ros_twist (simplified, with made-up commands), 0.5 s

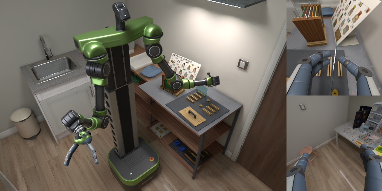R 473 -557 458, 71 -50 -50, -57 -82 0, 126, tips 0 -75 146, 12 74 147, -12 74 147. L 184 755 184, -77 3 -64, 9 99 -6, 18, tips 0 18 145, 12 -17 146, -12 -17 146. Base. Camera 1136 -630 1331, -64 45 -63, 60 80 -4

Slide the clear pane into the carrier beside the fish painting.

right_twist: {linear: {x: 0.000, y: 0.000, z: 0.000}, angular: {x: 0.00, y: 0.00, z: 0.00}}
right_gripper: {position: 0.126}
right_thumb: {thumb_x: 0.000, thumb_y: 0.000, thumb_z: 0.000}
right_index: {index_x: 0.000, index_y: 0.000, index_z: 0.000}
right_middle: {middle_x: 0.000, middle_y: 0.000, middle_z: 0.000}
left_twist: {linear: {x: -0.001, y: -0.001, z: -0.054}, angular: {x: 0.00, y: 0.00, z: 0.00}}
left_gripper: {position: 0.018}
left_thumb: {thumb_x: 0.000, thumb_y: 0.000, thumb_z: 0.000}
left_index: {index_x: 0.000, index_y: 0.000, index_z: 0.000}
left_middle: {middle_x: 0.000, middle_y: 0.000, middle_z: 0.000}
cmd_vel: {linear: {x: 0.000, y: 0.000}, angular: {z: 0.000}}
